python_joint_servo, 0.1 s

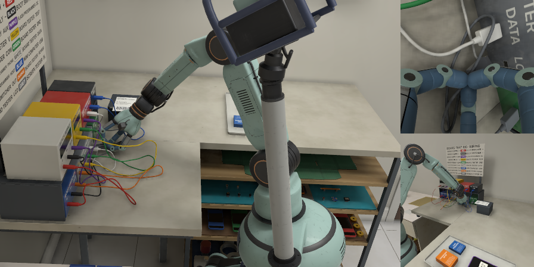R joints 15 11 115 74 35 -50, 530 -11 867, 54 38 -75, 80 -49 33, 1, tips 0 -7 134, 8 4 131, -7 6 134. Torso joints 114. Base. Camera -117 1117 1683, 24 -83 -51, -95 -31 6
arm.servo_j([0.261, 0.198, 2.010, 1.283, 0.603, -0.871])
arm.gripper.move(0.001)
arm.move_thumb(0.000, -0.007, 0.134)
arm.move_index(0.008, 0.004, 0.131)
arm.move_middle(-0.007, 0.006, 0.134)
torso.move(0.114)
base.move(0.000, 0.000, 0.000)

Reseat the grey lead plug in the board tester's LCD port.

arm.servo_j([0.246, 0.189, 1.991, 1.196, 0.578, -0.757])
arm.gripper.move(0.015)
arm.move_thumb(0.000, -0.017, 0.133)
arm.move_index(0.015, 0.009, 0.133)
arm.move_middle(-0.014, 0.008, 0.133)
